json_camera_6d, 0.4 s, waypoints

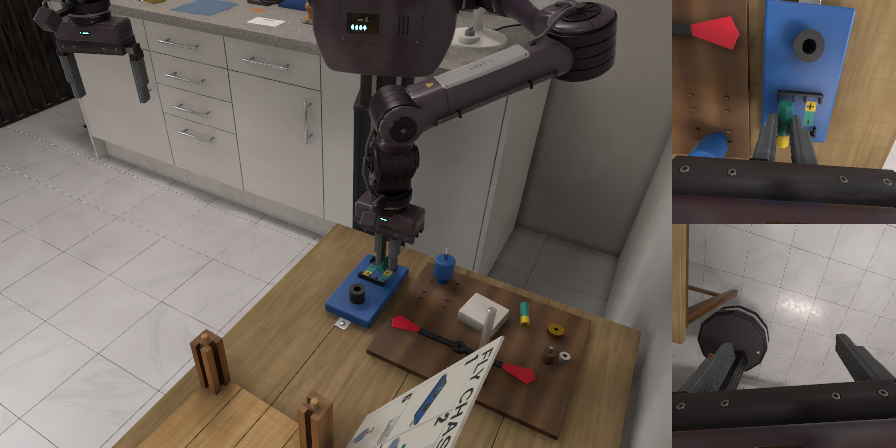R -384 -225 898, 1 80 60, -98 -10 15, 110. L 91 65 947, 1 80 60, -85 -31 42, 13. Base. Camera 1480, -1 -80 -60
{"right": {"position": [-0.384, -0.225, 0.898], "rotation": [-0.184, 0.591, -0.785, -0.983, -0.104, 0.153], "gripper": 0.110}, "left": {"position": [0.091, 0.065, 0.947], "rotation": [-0.523, 0.517, -0.678, -0.852, -0.306, 0.424], "gripper": 0.013}, "base": [0.000, 0.000, 0.000]}

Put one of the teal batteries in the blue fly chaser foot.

{"right": {"position": [-0.384, -0.225, 0.898], "rotation": [-0.184, 0.591, -0.786, -0.983, -0.105, 0.152], "gripper": 0.110}, "left": {"position": [0.091, 0.075, 0.954], "rotation": [-0.513, 0.517, -0.685, -0.858, -0.303, 0.415], "gripper": 0.000}, "base": [0.000, 0.000, 0.000]}
